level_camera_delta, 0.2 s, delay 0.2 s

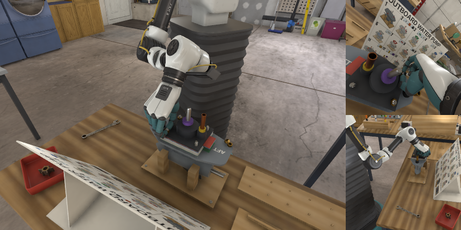R -16 371 403, 1 100 0, -54 0 -84, 1, tips 18 36 105, 21 59 108, 6 43 69, -10 40 61, -21 40 55. Base. Camera 562, 1 61 79, 100 -1 0

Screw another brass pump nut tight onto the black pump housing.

R500501498500459501506t501496501i499503499m500500502r500500502l500500502 B500500500
